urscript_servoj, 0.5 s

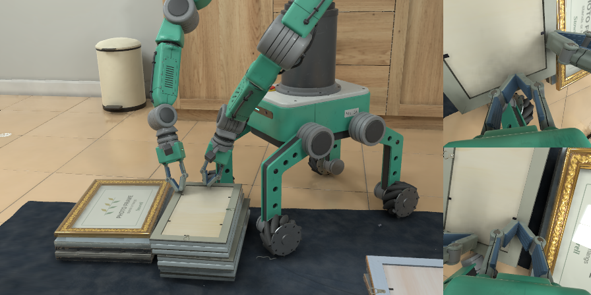R joints 50 2 45 39 -36 -20 -49, 412 -66 142, -2 42 -91, 82 -52 -26, 0. L joints 39 -6 58 53 23 38 -14, 323 -57 144, 29 -21 -93, 76 -54 36, 0. Torso joints 24. Base. Camera 881 1209 774, -41 -84 -35, -90 44 -3
servoj([0.8706, 0.0279, 0.7807, 0.6786, -0.6210, -0.3480, -0.8573]) # right
rq_move(255) # right
servoj([0.6802, -0.0988, 1.0180, 0.9337, 0.3930, 0.6654, -0.2418]) # left
rq_move(255) # left
set_torso([0.024])
set_base([0.000, 0.000, 0.0000])

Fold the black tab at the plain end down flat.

servoj([0.8474, 0.0210, 0.7964, 0.6414, -0.6197, -0.3611, -0.8802]) # right
servoj([0.6633, -0.1081, 1.0102, 0.8766, 0.3983, 0.6251, -0.2531]) # left
set_base([0.000, 0.000, -0.0002])
